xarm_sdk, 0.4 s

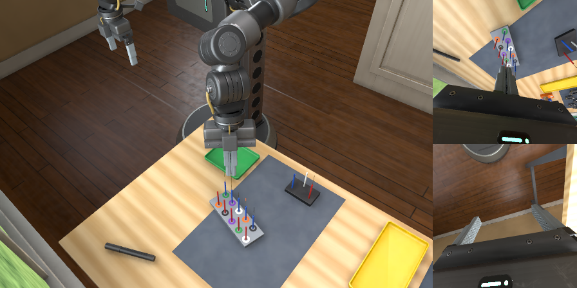R 492 84 194, 0 0 -100, 0 100 0, 110. L 557 633 156, 21 22 -95, -73 68 0, 1. Camera 901 1006 812, -42 -52 -74, -73 68 -5
right.set_servo_cartesian([492.0, 84.0, 194.0, -180.0, 0.0, 180.0])
right.set_gripper_position(850)
left.set_servo_cartesian([557.5, 632.7, 156.1, -179.9, 17.9, -132.9])
left.set_gripper_position(5)

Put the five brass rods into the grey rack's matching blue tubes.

right.set_servo_cartesian([491.9, 84.1, 194.1, -180.0, 0.0, 180.0])
left.set_servo_cartesian([557.5, 631.9, 147.9, -179.8, 17.9, -133.0])
left.set_gripper_position(39)
